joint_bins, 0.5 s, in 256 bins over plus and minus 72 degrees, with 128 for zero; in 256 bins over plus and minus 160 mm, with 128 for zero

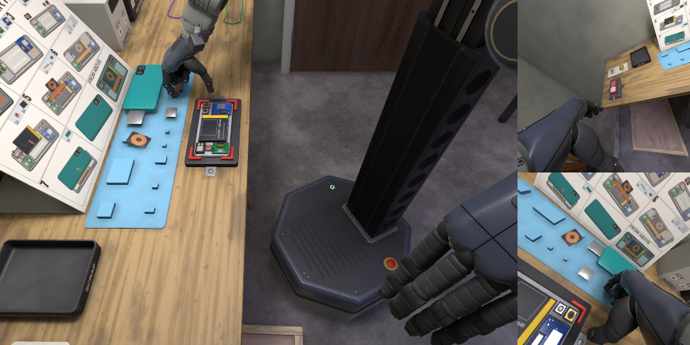R joints 74 60 -101 119 34 -88 73, 395 -258 876, -18 9 -98, 87 -45 -20, 51, tips 15 2 124, 15 91 125, 6 44 74, -10 40 66, -22 39 60. L joints -95 -66 144 125 79 -114 19, 334 358 1117, 0 0 -100, -100 0 0, 96, tips 15 12 123, 21 -106 124, 4 -106 125, -13 -107 122, -28 -104 102. Torso joints 589. Base. Camera 536 389 1420, -26 -53 -81, -89 45 -1

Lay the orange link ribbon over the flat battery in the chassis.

132 129 128 128 129 130 125 134 128 128 128 128 128 128 128 128 128 128 128 128 128 128 128 128 128 128 128 128 128 128 255 128 128 128 128 128 128 128 128 128 128 128 128 128 128 128 128 128 128 128
